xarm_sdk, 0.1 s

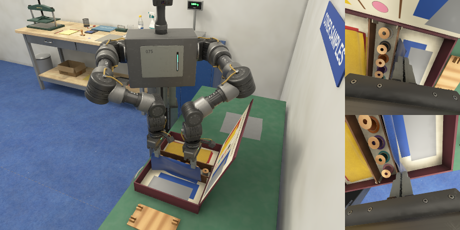R 420 -43 928, 0 1 -100, 88 -47 0, 2. L 508 123 928, 4 8 -100, 88 -47 0, 2. Base. Camera 1308 -41 1752, -83 7 -56, 8 100 0
right.set_servo_cartesian([420.0, -42.8, 928.4, -179.8, -0.4, 61.9])
right.set_gripper_position(15)
left.set_servo_cartesian([508.1, 123.2, 927.9, 179.8, -5.0, 62.3])
left.set_gripper_position(15)
base.move(0.0, 0.0, 0.0)

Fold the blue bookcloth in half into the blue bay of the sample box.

right.set_servo_cartesian([428.8, -47.5, 922.3, -179.8, -0.4, 61.8])
right.set_gripper_position(7)
left.set_servo_cartesian([516.8, 117.6, 921.7, 179.7, -5.1, 62.2])
left.set_gripper_position(0)
base.move(-0.1, 0.0, 0.0)
